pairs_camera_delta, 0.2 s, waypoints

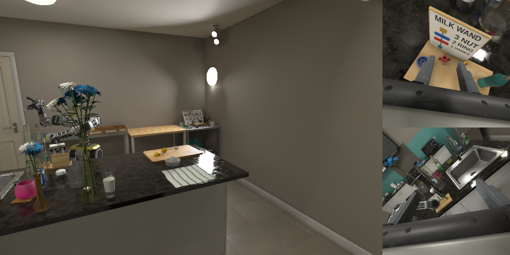R -1522 -182 1933, 27 41 -87, -89 45 -6, 110. L -1085 239 1684, 51 73 -46, -76 13 -64, 44. Base. Camera 608, -1 -98 -18

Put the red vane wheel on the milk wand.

R: position x=+0 y=+0 z=+0 | L: position x=+0 y=+0 z=+0 rotation rx=+0.3 ry=+0.1 rz=+0.2 | base forward=+0 left=+0 turn_left=+0.0
